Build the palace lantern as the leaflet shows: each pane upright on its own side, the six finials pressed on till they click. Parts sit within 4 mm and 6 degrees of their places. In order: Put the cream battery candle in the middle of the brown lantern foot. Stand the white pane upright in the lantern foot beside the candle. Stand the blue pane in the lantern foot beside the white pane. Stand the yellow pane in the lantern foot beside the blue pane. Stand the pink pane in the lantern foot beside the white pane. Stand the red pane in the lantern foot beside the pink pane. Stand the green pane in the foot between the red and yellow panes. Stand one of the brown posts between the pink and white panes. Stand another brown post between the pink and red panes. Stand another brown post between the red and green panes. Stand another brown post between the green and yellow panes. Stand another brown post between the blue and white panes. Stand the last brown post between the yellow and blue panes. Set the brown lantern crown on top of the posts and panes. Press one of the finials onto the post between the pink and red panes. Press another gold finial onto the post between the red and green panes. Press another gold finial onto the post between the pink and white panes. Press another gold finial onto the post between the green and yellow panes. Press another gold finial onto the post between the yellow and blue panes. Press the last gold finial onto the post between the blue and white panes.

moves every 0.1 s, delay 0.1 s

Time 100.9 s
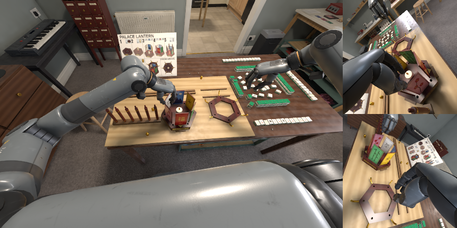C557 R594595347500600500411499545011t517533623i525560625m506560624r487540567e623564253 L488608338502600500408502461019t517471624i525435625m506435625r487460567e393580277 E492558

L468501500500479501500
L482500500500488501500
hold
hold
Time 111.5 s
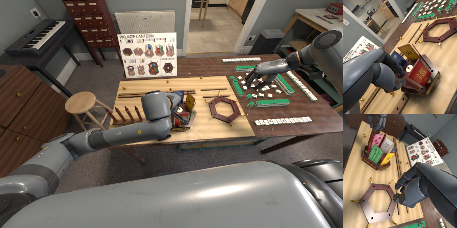C557 R594595347500600501411500545011t517533623i525560625m506560624r487540567e623564253 L500611324499600506462506408005t517463623i524443624m506440625r486457556e409596277 E492558

L500503502501500499500
L500505503
L500505503500500499500
L500504502500500499500
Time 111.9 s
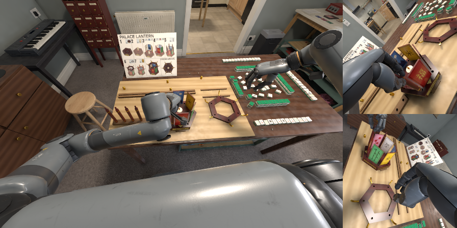C557 R594595347500600500411500545011t517533623i525560625m506560624r487540567e623564253 L500612325500600507462507408005t517463623i524443624m506440625r486457556e408596276 E492558

L500505501
L500506501
L500505501
L499505500
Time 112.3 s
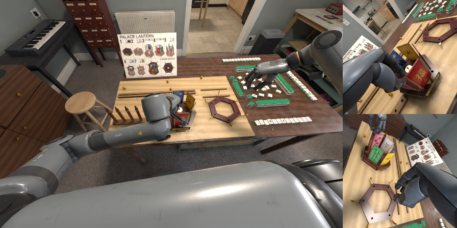C557 R594595347500600501411500545011t517533623i525560625m506560624r487540567e623564253 L500614326501600507462507408005t517463623i524443624m506440625r486457556e408597275 E492558

hold
hold
Lt501484494m500511495
hold
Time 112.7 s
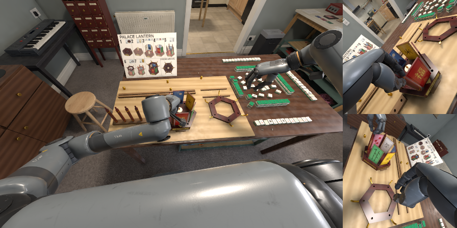C557 R594595347500600501411500545011t517533623i525560625m506560624r487540567e623564253 L500615326501600507462507408005t517464623i524443624m506440625r486457556e408597275 E492558

Lt501487496i500506498m500508497
L500501500t500496499i500502499m500503499
Lt500501500i500499500m500499500
L500501500i500498500m500499500
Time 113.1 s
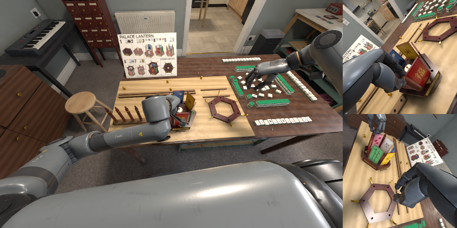C557 R594595347500600501411500545011t517533623i525560625m506560624r487540567e623564253 L500615326501600507462507408008t517465623i524443624m506439625r486457556e408597275 E492558

Lt500501500i500498500m500498500
Lt500502500i500497500m500498500
L500498500t500503499i500497500m500497499
L500485499i500497500
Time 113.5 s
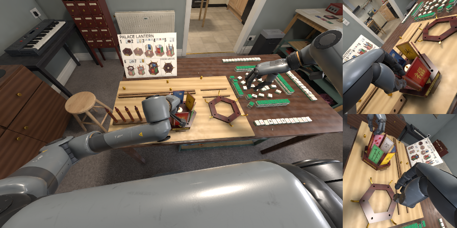C557 R594595347500600501411500545011t517533623i525560625m506560624r487540567e623564253 L500615326501600507462507408013t517467623i525440624m506436625r486457556e408597275 E492558

L498471500t500502500i500497500m500499500r500501503e502491512
L487466503499500500500m500501500r500502506e494487510
L473471506498500500500t500502501i500498500m500501500r500503507
L459482509498500500500r500501506
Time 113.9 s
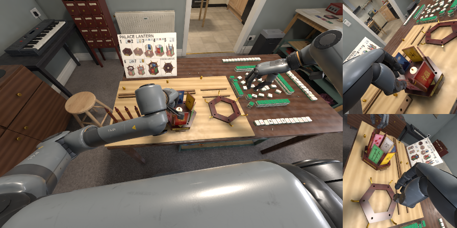C557 R594595347500600500411499545011t517533623i525560625m506560624r487540567e622564253 L495603327501600506462506408017t517470623i525437624m506436624r487459562e405593277 E492558

L449494511498500501500i500499500
L446501512498500501500r500500502
L447505512498500500500r500500502
L447510512498499500500
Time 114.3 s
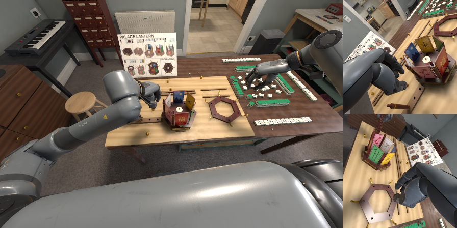C557 R594595347500600501411500545011t517533623i525560625m506560624r487540567e623564253 L473602332501600503462503408018t516471624i525436624m506436624r487460566e391589265 E492558

L449513512
L455515511499500501500
L464515508499500501500
L479509505
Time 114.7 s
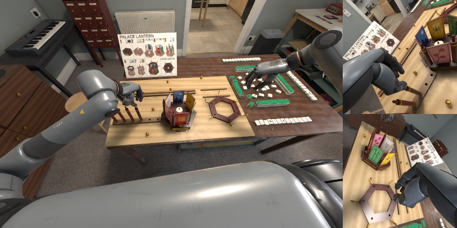C557 R594595347500600501411500545011t517533623i525560625m506560624r487540567e623564253 L453608336500600501462501407018t516471624i525436624m506436624r487459567e382585252 E492558

hold
L500500500
hold
L501502500499500500500
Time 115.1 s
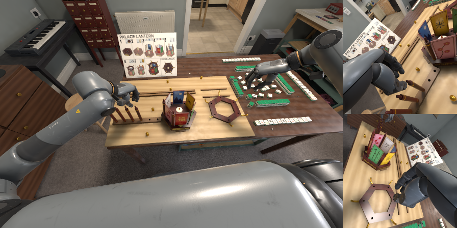C557 R594595347500600500411500545011t517533623i525560625m506560624r487540567e623564253 L451609337500600501463501407018t516471624i525436624m506436624r487459567e381585251 E492558

L501508500
L501515500
L501521500
L501523500
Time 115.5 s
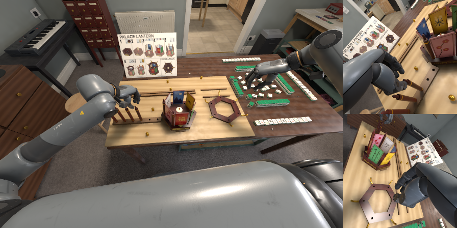C557 R594595347500600500411500545011t517533623i525560625m506560624r487540567e623564253 L452615337500600500462500407018t516471624i525436624m506436624r487459567e382587250 E492558

L501520500
L500516500t500497500i500502500m500502500
L500510500t500495500i500504500m500505500
L500505500t500495500
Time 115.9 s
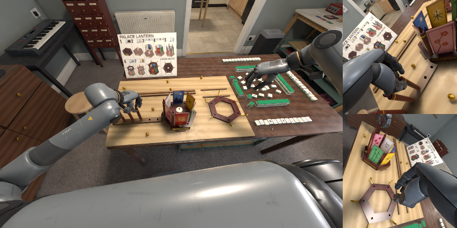C557 R594595347500600500411500545011t517533623i525560625m506560624r487540567e623564253 L452622337500600500462500407014t517468624i525438624m506438624r487459567e384589248 E492558

Lt500495500i500504500m500505500
Lt501500500i500504500m500501500
Lt500501500i500504500m500499500
Lt500494499i500501500m500503499
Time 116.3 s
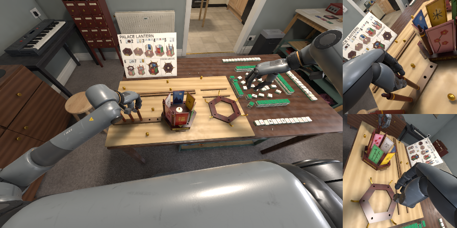C557 R594595347500600501411500545011t517533623i525560625m506560624r487540567e623564253 L452622337500600500462500407011t517468624i525441625m506440625r487459567e384589248 E492558

Lt501486496i500503499m500506498r500500497
L500499499t502483495i500504498m500508497
L500492499t501486495i500505498r500500497
L500483500t501486495i500506498m500509496r500500497
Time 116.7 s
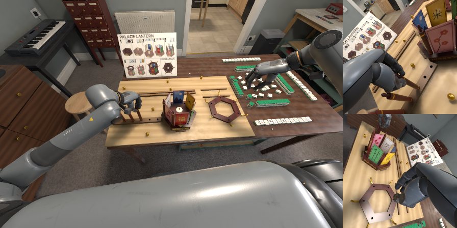C557 R594595347500600500411500545011t517533623i525560625m506560624r487540567e623564253 L452621337500600500462500407007t517464623i525442624m506440625r487459564e383589248 E492558

L500477500t501486495r500500497
L500476500499500500500t501485495m500510496r500500497
L500484500r500500497
hold
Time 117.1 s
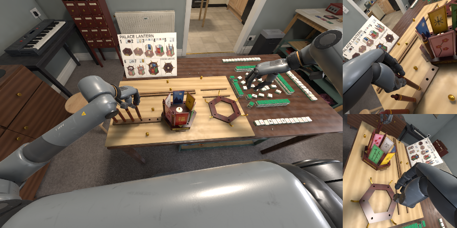C557 R594595347500600501411500545011t517533623i525560625m506560624r487540567e623564253 L452612337500600499463500407006t517464623i525442624m506440625r487459560e382586251 E492558

Li500506498r500499497
Li499507498
L502500499500501500500
L512499496501503500500t501484494m500511495r500499499
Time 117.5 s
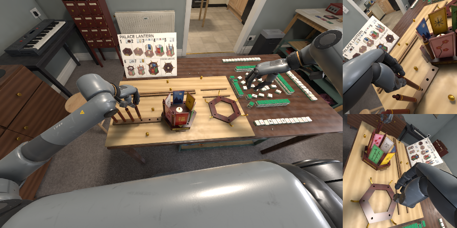C557 R594595347500600501411500545011t517533623i525560625m506560624r487540567e623564253 L452612337500600499462499407006t517464623i524442624m506440625r487458557e382586251 E492558

L525497492501505500500
L536496488501507500500
L544495486501508500500
L548495484501509499500
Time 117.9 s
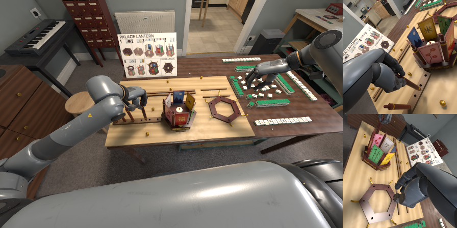C557 R594595347500600501411500545011t517533623i525560625m506560624r487540567e623564253 L467611332500600501453501412006t517464623i524442625m506440625r486457557e387589257 E492558

L547496482501510499500t502482494i499508497m500512495
L546497479501510500500t502481493
L545497478501509500500
L544498477501509499500m500512494
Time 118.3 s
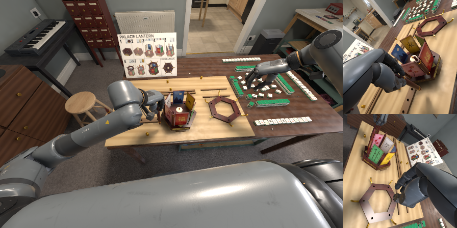C557 R594595347500600500411500545011t517533623i525560625m506560624r487540567e623564253 L487609324501600503441502419006t517464623i524443624m506441625r486457557e396593266 E492558

L544499476501510499500
L546500482501510499500
L548500491501510499500
L550500500500510500500
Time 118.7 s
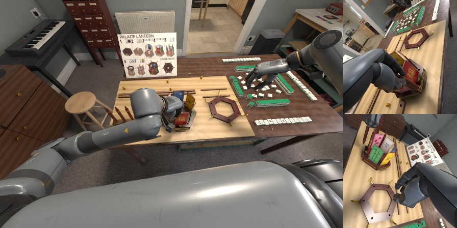C557 R594595347500600501411500545011t517533623i525560625m506560624r487540567e623564253 L507609316502600504430504429006t517464623i524443624m506441625r486457557e408596276 E492558

L547500508501510500500
L539501514501509499500
L527502517501507499500
L509503519
